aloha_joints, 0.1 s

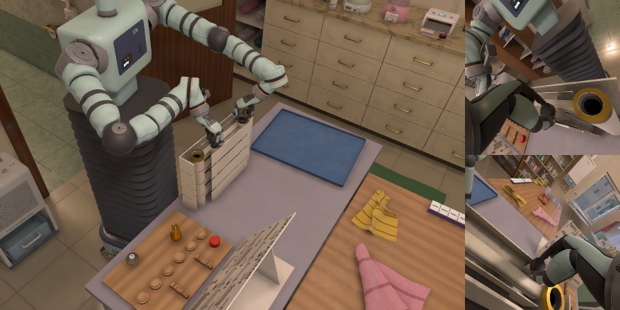R joints 62 49 -63 119 82 -123 139, 453 -150 1100, 1 0 -100, 93 -36 1, 12, tips 12 23 104, 12 57 105, 6 37 53. L joints 81 10 -56 30 150 -130 -64, 497 12 1101, 0 0 -100, 84 54 0, 13, tips 13 -22 104, 13 -58 105, 5 -37 55. Torso joints 408. Base. Camera 821 -1034 1968, -23 68 -69, 93 36 4
[1.409, 0.178, -0.979, 0.528, 2.626, -2.270, -1.119, 0.16, 0.013, -0.022, 0.104, 0.013, -0.058, 0.105, 0.005, -0.037, 0.055, 1.081, 0.850, -1.107, 2.078, 1.425, -2.148, 2.424, 0.15, 0.012, 0.023, 0.104, 0.012, 0.057, 0.105, 0.006, 0.037, 0.053, 0.408, 0.000, 0.000, 0.000]

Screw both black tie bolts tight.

[1.404, 0.187, -0.979, 0.545, 2.627, -2.268, -1.112, 0.00, 0.012, -0.025, 0.103, 0.013, -0.054, 0.104, 0.005, -0.037, 0.056, 1.084, 0.847, -1.109, 2.079, 1.429, -2.153, 2.430, 0.00, 0.013, 0.033, 0.101, 0.014, 0.046, 0.102, 0.006, 0.037, 0.053, 0.408, 0.000, 0.000, 0.000]
